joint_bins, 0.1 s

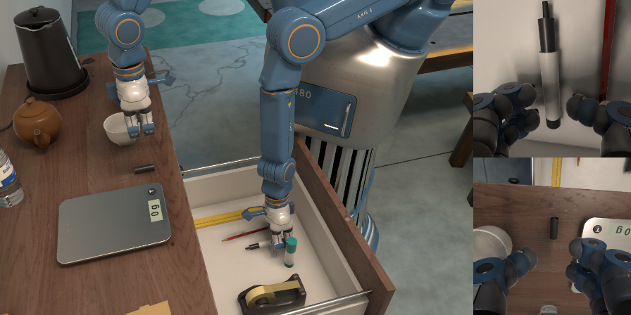R joints -9 49 -35 100 12 32 -70, 480 -295 374, 0 0 -100, 70 71 0, 30, tips 0 -27 115, 15 26 117, -15 26 117. L joints -38 114 -27 78 38 1 52, 363 -1 26, 12 12 -99, -70 -70 -17, 25, tips 0 25 108, 15 -23 109, -15 -23 109. Torso joints 297. Camera 1005 245 919, -65 -37 -67, -49 87 -1

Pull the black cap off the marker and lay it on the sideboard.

128 128 128 128 128 128 128 66 128 128 128 128 128 128 128 128 128 125 118 131 141 127 125 127 58 128 128 128 128 128 128 128 128 128 128
